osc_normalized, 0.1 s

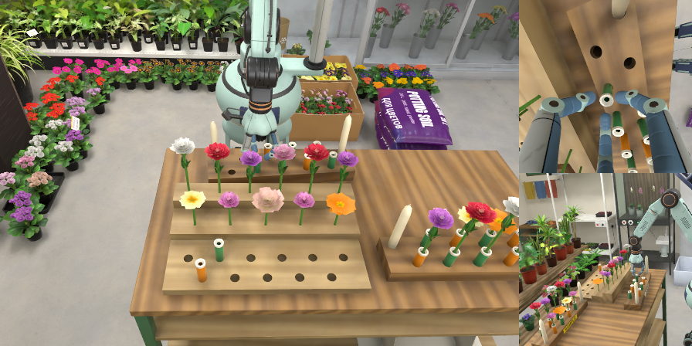R 426 -19 106, 5 -1 -100, -74 67 -5, 34, tips 0 -25 146, 21 12 147, -22 13 147. Base. Camera 1262 -60 820, -73 4 -69, 3 100 3

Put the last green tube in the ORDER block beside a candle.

[0.022, -0.007, 0.144, 0.000, 0.000, 0.000, 0.51, 0.000, 0.000, 0.000, 0.000, 0.000, 0.000, 0.000, 0.000, 0.000, 0.000, 0.000, 0.000]
